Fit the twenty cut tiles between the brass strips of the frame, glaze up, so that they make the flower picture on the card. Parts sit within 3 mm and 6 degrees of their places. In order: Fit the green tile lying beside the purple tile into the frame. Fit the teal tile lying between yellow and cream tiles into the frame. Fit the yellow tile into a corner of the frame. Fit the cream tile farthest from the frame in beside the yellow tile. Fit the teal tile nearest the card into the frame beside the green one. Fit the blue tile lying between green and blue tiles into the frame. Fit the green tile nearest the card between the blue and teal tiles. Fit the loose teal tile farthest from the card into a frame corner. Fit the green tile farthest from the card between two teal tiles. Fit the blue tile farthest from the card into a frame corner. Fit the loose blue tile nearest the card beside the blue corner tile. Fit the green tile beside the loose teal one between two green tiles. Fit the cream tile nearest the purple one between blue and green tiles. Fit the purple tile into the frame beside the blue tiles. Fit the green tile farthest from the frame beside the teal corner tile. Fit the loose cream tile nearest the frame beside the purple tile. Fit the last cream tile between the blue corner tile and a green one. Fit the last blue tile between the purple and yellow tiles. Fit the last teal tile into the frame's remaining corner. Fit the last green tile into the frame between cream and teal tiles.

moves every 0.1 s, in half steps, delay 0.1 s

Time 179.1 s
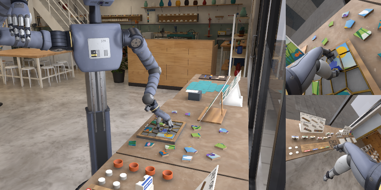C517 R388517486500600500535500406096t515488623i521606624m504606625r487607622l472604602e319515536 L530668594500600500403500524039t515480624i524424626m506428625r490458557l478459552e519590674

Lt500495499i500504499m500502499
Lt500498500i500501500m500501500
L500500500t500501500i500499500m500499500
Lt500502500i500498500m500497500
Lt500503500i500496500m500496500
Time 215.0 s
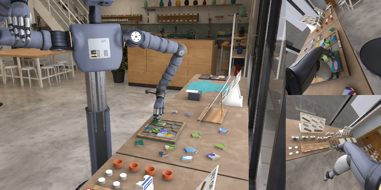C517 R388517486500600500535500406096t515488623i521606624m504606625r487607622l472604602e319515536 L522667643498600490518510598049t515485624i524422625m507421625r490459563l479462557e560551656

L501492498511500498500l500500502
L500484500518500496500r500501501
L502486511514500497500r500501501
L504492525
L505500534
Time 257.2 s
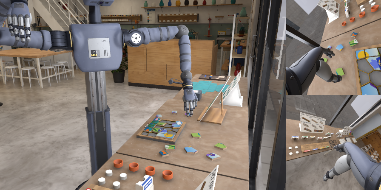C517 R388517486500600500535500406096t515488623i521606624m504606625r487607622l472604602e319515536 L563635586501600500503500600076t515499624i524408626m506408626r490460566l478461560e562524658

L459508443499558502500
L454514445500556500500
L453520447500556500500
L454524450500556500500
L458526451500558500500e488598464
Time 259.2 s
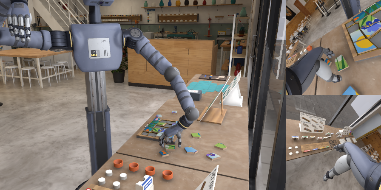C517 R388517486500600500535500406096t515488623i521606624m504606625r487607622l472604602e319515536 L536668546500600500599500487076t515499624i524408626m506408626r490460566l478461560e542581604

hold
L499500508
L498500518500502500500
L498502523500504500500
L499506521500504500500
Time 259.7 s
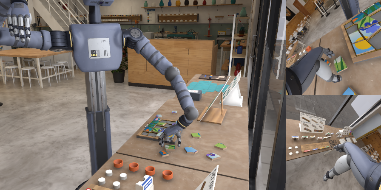C517 R388517486500600500535500406096t515488623i521606624m504606625r487607622l472604602e319515536 L535668549500600500599500486076t515499624i524408626m506408626r490460566l478461560e543581606

L500516513
L499522504
L498520499
L501512498
hold
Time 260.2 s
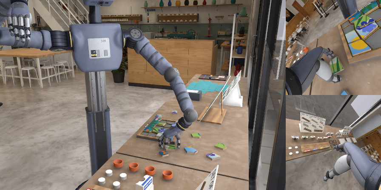C517 R388517486500600500535500406096t515488623i521606624m504606625r487607622l472604602e319515536 L535672551500600500599500485076t515499624i524408626m506408626r490460566l478461560e541582606

hold
L499500502
hold
Lt500495500i500503500m500504500
Lt500487500i500511500m500512500
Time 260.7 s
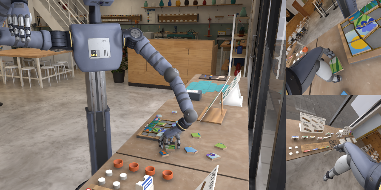C517 R388517486500600500535500406096t515488623i521606624m504606625r487607622l472604602e319515536 L535672551500600500599500485076t515499624i524408626m506408626r490460566l478461560e541582606

Lt500487500m500512500
Lt500489500i500511500m500511500
Lt500497500i500505500
Lt500499500i500500499m500501499
Lt500494500i499501500m500502499r500500498l501499498
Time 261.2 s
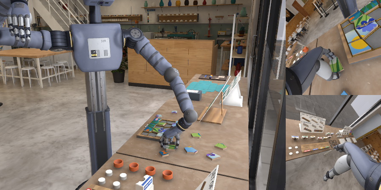C517 R388517486500600500535500406096t515488623i521606624m504606625r487607622l472604602e319515536 L535672551500600500599500485053t515488624i524419625m506420625r490460566l478461559e541582606

Lt500492500i499502500r500500497
Lt500492499i500504500m500504499r500500497l501499497
Lr500500497
Lr500500497l500500498
Lr500500497l500500498
Lr500500497l500500498
L500496500
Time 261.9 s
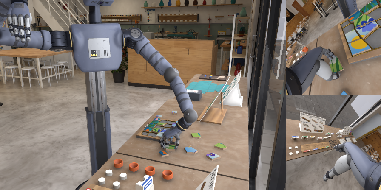C517 R388517486500600500535500406096t515488623i521606624m504606625r487607622l472604602e319515536 L535672551500600500599500485051t515487624i524420626m506421625r490460561l479460555e541582606

L501482504500496500500r500499498l500499498
L502466511500490500500
L506460530498478499500
L508462548497464501500t501493500r500498499
L511474564499452502500
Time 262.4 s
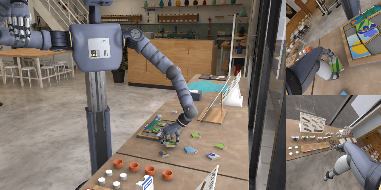C517 R388517486500600500535500406096t515488623i521606624m504606625r487607622l472604602e319515536 L536665555501600500600499497051t515487624i524420626m506421625r490459558l478459552e549578621

L511484570500446500500
L511494570500444500500
L509498569499444502500
L509502569499444502500
L510504567500444500500
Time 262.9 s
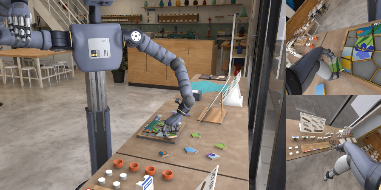C517 R388517486500600500535500406096t515488623i521606624m504606625r487607622l472604602e319515536 L538662574500600500589500546051t515487625i524420626m506421625r490458557l478459552e555567647

L509504565500444500500
L507504564500444500500
L506504561500442500500
L503504556500440500500
L499504551498438499500
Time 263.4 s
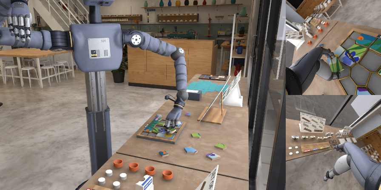C517 R388517486500600500535500406096t515488623i521606624m504606625r487607622l472604602e319515536 L540664591500600500552500586052t515487625i524420626m506421625r490458557l478459552e557554661

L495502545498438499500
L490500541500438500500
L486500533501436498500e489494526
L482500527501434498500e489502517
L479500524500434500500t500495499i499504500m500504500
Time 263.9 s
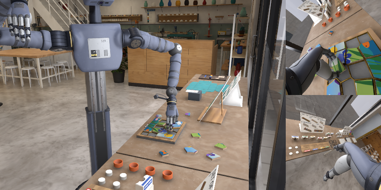C517 R388517486500600500535500406096t515488623i521606624m504606625r487607622l472604602e319515536 L538664601500600500501500600044t516482624i524422625m506423624r490458557l478459552e554551669

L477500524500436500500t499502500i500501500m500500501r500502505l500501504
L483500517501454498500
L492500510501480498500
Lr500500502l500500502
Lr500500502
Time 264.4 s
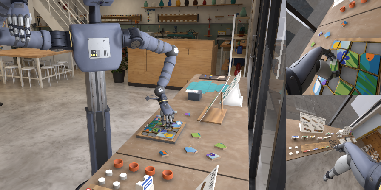C517 R388517486500600500535500406096t515488623i521606624m504606625r487607622l472604602e319515536 L534664606500600500456500590043t515482624i524424625m506424625r490459562l478460556e549555675

L500498500t500504500i500497500m500496500r500500502l501500502
L500488500500502500500t500512500i500488500m500486500r500500502
L500478500500508500500i500489500m500488500r500500502
L502478501500520500500m500493500l500500501
L505484504500530500500l500501501
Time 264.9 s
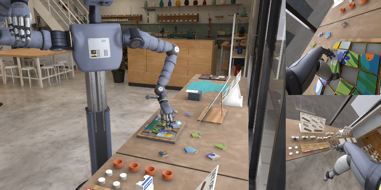C517 R388517486500600500535500406096t515488623i521606624m504606625r487607622l472604602e319515536 L534661606500600500460500592065t515493624i524413625m506412625r490460565l479460559e552550673

L505494504500534500500
L505502504501532503500
L503506503500526500500
L501508503500516500500
L499506502500508500500
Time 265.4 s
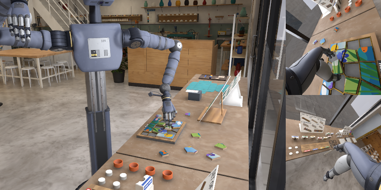C517 R388517486500600500535500406096t515488623i521606624m504606625r487607622l472604602e319515536 L535660607500600500485500599067t515494624i524412625m506412625r490460566l479461560e554546671

hold
hold
hold
L501494498500508500500t500494500i500505500m500505500
L501488498500520500500
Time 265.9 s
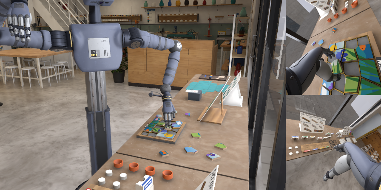C517 R388517486500600500535500406096t515488623i521606624m504606625r487607622l472604602e319515536 L535660607500600500489500599067t515494624i524412625m506412625r490460566l479461560e554547671

L503486497500536500500t500495500i500505500m500505500
L502486494499548502500i500501500m500501500
L502490494499556502500t500493500i500503500m500503499r500500498l500499498
L504492499502560501500t500498500i500501500m500502500r500501500l501500500
L507494505503562499500t500494500i500504500m500504500r500500499l501500499
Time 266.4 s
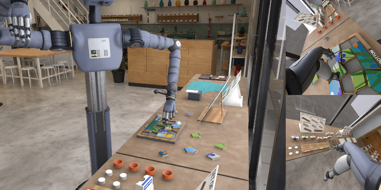C517 R388517486500600500535500406096t515488623i521606624m504606625r487607622l472604602e319515536 L535657606500600500535500594051t515485624i524419625m506419625r490460565l479461559e549548678

L503494497500564500500t500503500i500499500m501500500r500500501l500500501
L503498492499566502500i500499500m500499500
L503500492499566502500l500500501
L504504495500564500500
L503506497500564500500
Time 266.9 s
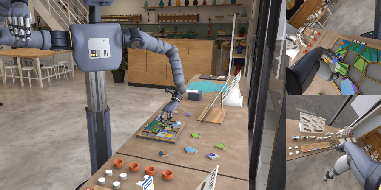C517 R388517486500600500535500406096t515488623i521606624m504606625r487607622l472604602e319515536 L537657605500600500583500556054t515487624i524419625m506419625r490460566l479461560e550556673

L503508497502564501500
L501510496502560501500
L501510496500550500500
L501510498500540500500
L503508499502528501500
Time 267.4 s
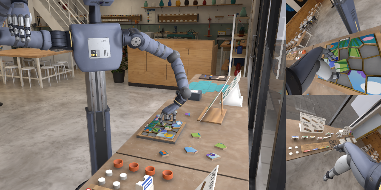C517 R388517486500600500535500406096t515488623i521606624m504606625r487607622l472604602e319515536 L537659604500600500599500512054t515488624i524419625m506419625r490460566l479461560e551563665

L501506498502518501500
L500504500500508500500
hold
L500500500500500500500
hold
L500500500499500502500
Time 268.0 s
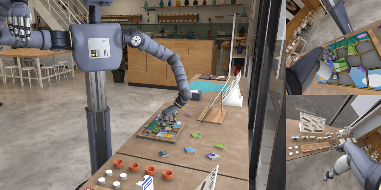C517 R388517486500600500535500406096t515488623i521606624m504606625r487607622l472604602e319515536 L537660604500600500600500500054t515488624i524419625m506419625r490460566l479461560e551566662

L503504503491500507500
L504508506485500514500
L506510508482498515500
L506510506482498515500
L503514503488500509500
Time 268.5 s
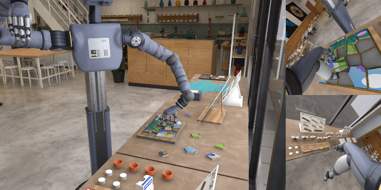C517 R388517486500600500535500406096t515488623i521606624m504606625r487607622l472604602e319515536 L538662605489599487599511500054t515488624i524419625m506419625r490460566l479461560e548568664

L498518499
L497516497
L499514497500500500500
L499510497
L498508499
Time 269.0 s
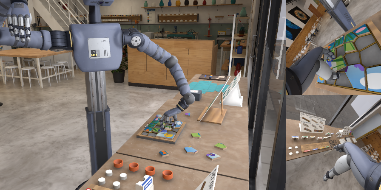C517 R388517486500600500535500406096t515488623i521606624m504606625r487607622l472604602e319515536 L538666604488598485599512500054t515488624i524419625m506419625r490460566l479461560e547571663

hold
hold
hold
Lt500491500i500508500m500508500
Lt500497500i500501500m500501500
Lt500493500i500503500m500503500r500500498l500500498
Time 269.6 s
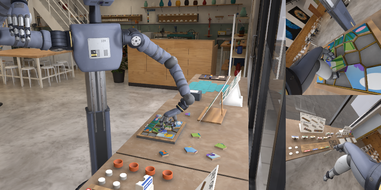C517 R388517486500600500535500406096t515488623i521606624m504606625r487607622l472604602e319515536 L538667604488598486599512500045t515483624i524423625m506423625r490460566l479461560e546572663

Li500505500m500505500r500500501l501500500
Li500505500m500505500r500500501l500500501
Lt500501500i500502500m501500500l500500501
Lt500496499m500501499r500500499
Lt500492499i499503499m500503499r500500497l500500497
Ll501500497
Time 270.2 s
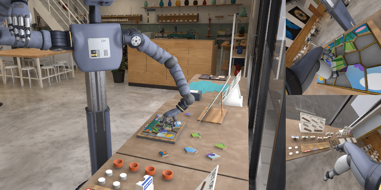C517 R388517486500600500535500406096t515488623i521606624m504606625r487607622l472604602e319515536 L538667604488598486599512500041t515481624i524425626m506425625r490460566l479461560e546572663

Lm500504499r500500497
L500500500i500504500r500500497l501499497
Lr500500497
Lr500500497l500500498
L500498500r500499497l500500498
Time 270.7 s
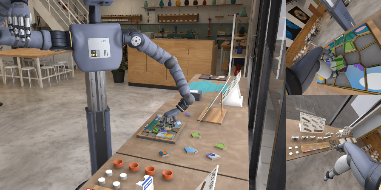C517 R388517486500600500535500406096t515488623i521606624m504606625r487607622l472604602e319515536 L538667604488598486599512500040t515480624i524425626m506425625r490460561l479460555e546572663

L500492500
L500486500
L500484500r499499499l500499499
L501484498503500497500
L499486497512500491500e506488500
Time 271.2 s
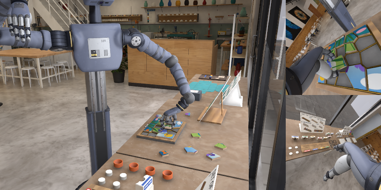C517 R388517486500600500535500406096t515488623i521606624m504606625r487607622l472604602e319515536 L538664604488598486599512500040t515480624i524425626m506425625r490459558l479459553e548570663

L499488497518500485500
L497488497519500483500
L497490497515500486500
hold
hold
